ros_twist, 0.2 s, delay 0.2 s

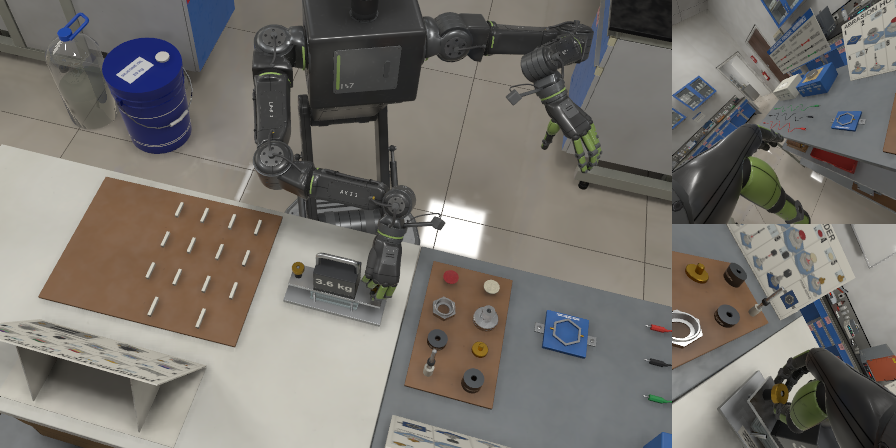R 596 -41 99, -3 -27 -96, 99 -13 0, 19, tips 11 28 124, 26 63 125, 6 62 125, -10 41 57, -22 41 52. L 399 421 270, 22 13 -97, -83 -49 -26, 96, tips 15 12 123, 21 -106 124, 4 -106 125, -13 -107 122, -28 -104 102. Base. Camera 1349 -258 1510, -55 9 -83, 13 99 2

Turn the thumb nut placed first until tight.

right_twist: {linear: {x: 0.001, y: 0.004, z: 0.002}, angular: {x: 0.00, y: -0.01, z: -0.08}}
right_gripper: {position: 0.004}
right_thumb: {thumb_x: 0.000, thumb_y: 0.000, thumb_z: 0.000}
right_index: {index_x: 0.000, index_y: -0.004, index_z: -0.005}
right_middle: {middle_x: 0.000, middle_y: 0.000, middle_z: 0.000}
right_ring: {ring_x: -0.002, ring_y: 0.006, ring_z: -0.003}
right_little: {little_x: 0.000, little_y: 0.000, little_z: 0.000}
left_twist: {linear: {x: 0.000, y: 0.000, z: 0.000}, angular: {x: 0.00, y: 0.00, z: 0.00}}
left_gripper: {position: 0.096}
left_thumb: {thumb_x: 0.000, thumb_y: 0.000, thumb_z: 0.000}
left_index: {index_x: 0.000, index_y: 0.000, index_z: 0.000}
left_middle: {middle_x: 0.000, middle_y: 0.000, middle_z: 0.000}
left_ring: {ring_x: 0.000, ring_y: 0.000, ring_z: 0.000}
left_little: {little_x: 0.000, little_y: 0.000, little_z: 0.000}
cmd_vel: {linear: {x: 0.000, y: -0.001}, angular: {z: 0.00}}
